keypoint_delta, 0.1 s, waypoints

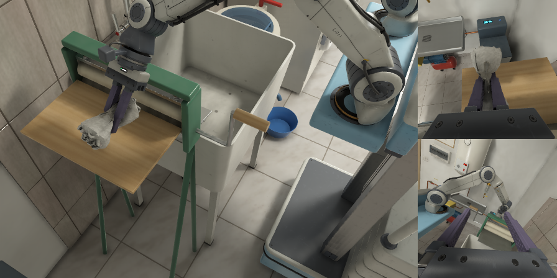R 226 393 964, -34 7 -94, -90 -32 30, 80. L -196 638 499, -37 73 -57, -85 -1 53, 13. Camera 1185, 3 81 59, 100 -3 0

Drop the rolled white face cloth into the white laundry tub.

R500499500 L503471522506501496497501503
